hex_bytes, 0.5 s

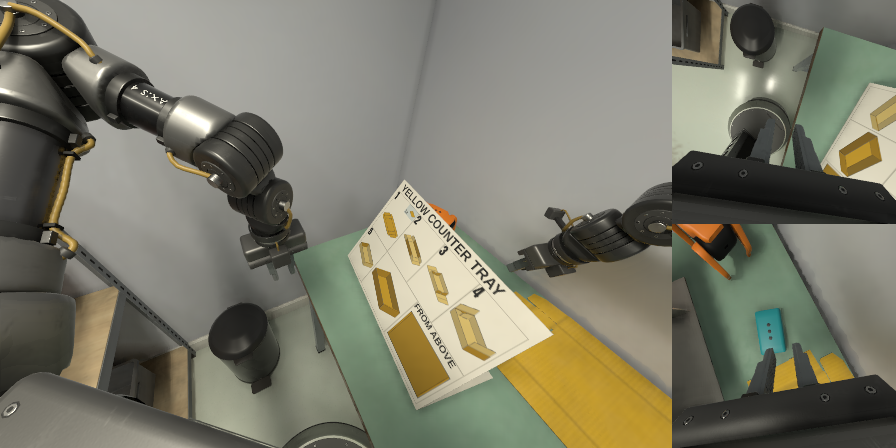R 469 493 369, -6 93 37, 98 0 17, 24. L -115 424 306, -1 100 6, 90 -2 44, 25. Base. Camera 606, 0 68 73, 100 0 0

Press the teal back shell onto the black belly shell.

7F97279577D98008636E97FB8037FF800800800C4B800800800
